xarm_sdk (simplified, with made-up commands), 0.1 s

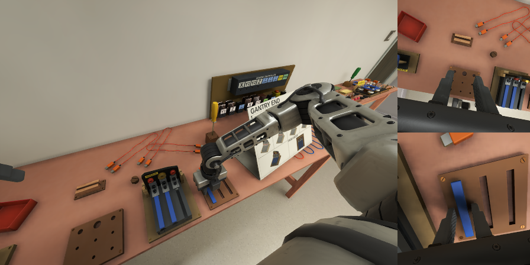R 337 -176 21, 0 0 -100, 1 -100 0, 27. L 388 250 311, 38 0 -92, 0 -100 0, 34. Base. Camera 118 -35 537, 70 -31 -64, -41 -91 0
right.set_servo_cartesian([337.4, -176.3, 21.4, 179.8, 0.1, 0.4])
right.set_gripper_position(208)
left.set_servo_cartesian([388.1, 250.2, 311.4, 179.9, -22.5, 0.2])
left.set_gripper_position(264)
base.move(0.0, 0.0, 0.0)

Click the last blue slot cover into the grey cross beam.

right.set_servo_cartesian([337.3, -176.4, 21.5, 180.0, 0.5, 0.4])
right.set_gripper_position(69)
left.set_servo_cartesian([388.2, 250.5, 311.2, 179.9, -22.5, 0.2])
base.move(0.1, 0.0, 0.0)
